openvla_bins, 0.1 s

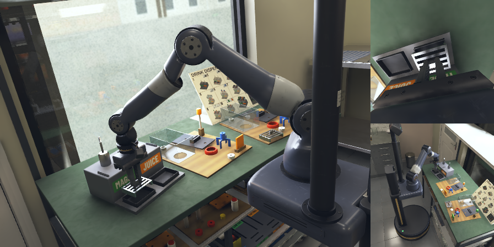R -169 200 1037, 13 92 37, -61 37 -70, 17. Base. Camera 620, -13 -92 -37

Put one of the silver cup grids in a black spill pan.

128 130 129 128 128 128 1 128 128 128
